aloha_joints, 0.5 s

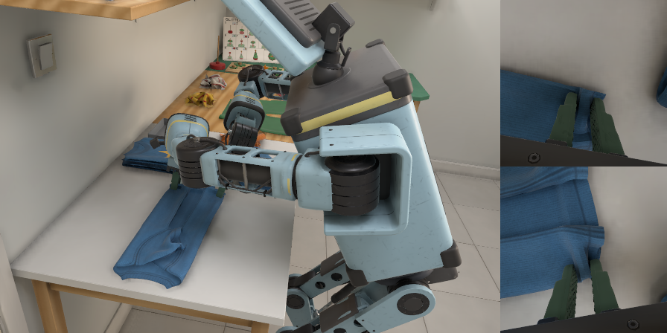R joints 111 39 -108 135 53 -82 102, 378 -142 17, 27 -1 -96, -1 -100 0, 17. L joints 107 -15 -95 57 71 -79 -106, 527 -144 18, 17 0 -99, -1 -100 0, 17. Torso joints 371. Base. Camera 186 875 691, 9 -87 -49, -98 -15 9
[1.869, -0.258, -1.661, 0.999, 1.243, -1.384, -1.842, 0.16, 1.930, 0.684, -1.882, 2.350, 0.921, -1.426, 1.779, 0.16, 0.371, 0.000, 0.000, 0.000]

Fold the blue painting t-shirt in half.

[1.867, -0.238, -1.662, 1.026, 1.238, -1.383, -1.826, 0.08, 1.925, 0.664, -1.880, 2.340, 0.925, -1.432, 1.787, 0.08, 0.371, 0.000, 0.000, 0.000]
